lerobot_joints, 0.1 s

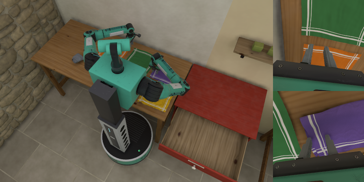R joints 47 20 -70 94 50 -94 65, 529 -43 824, 0 0 -100, -1 -100 0, 36. L joints 67 45 -76 86 74 -85 -47, 647 293 921, 1 -1 -100, -100 -5 -1, 28. Torso joints 717. Base. Camera -536 -533 2385, 43 29 -85, 51 -86 -4
{"right_j1.pos": 46.8, "right_j2.pos": 20.2, "right_j3.pos": -69.8, "right_j4.pos": 93.8, "right_j5.pos": 50.0, "right_j6.pos": -94.3, "right_j7.pos": 65.4, "right_grip.pos": 32, "left_j1.pos": 66.7, "left_j2.pos": 44.6, "left_j3.pos": -76.2, "left_j4.pos": 86.2, "left_j5.pos": 73.6, "left_j6.pos": -85.2, "left_j7.pos": -47.1, "left_grip.pos": 25, "t1.pos": 717.1, "forward.pos": 0.0, "left.pos": 0.0, "turn_left.pos": 0.0}

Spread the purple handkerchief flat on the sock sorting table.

{"right_j1.pos": 46.6, "right_j2.pos": 20.1, "right_j3.pos": -70.9, "right_j4.pos": 92.9, "right_j5.pos": 49.7, "right_j6.pos": -92.8, "right_j7.pos": 65.4, "right_grip.pos": 32, "left_j1.pos": 66.6, "left_j2.pos": 44.6, "left_j3.pos": -76.2, "left_j4.pos": 86.2, "left_j5.pos": 73.6, "left_j6.pos": -85.2, "left_j7.pos": -47.1, "left_grip.pos": 25, "t1.pos": 717.2, "forward.pos": 0.0, "left.pos": 0.0, "turn_left.pos": 0.0}
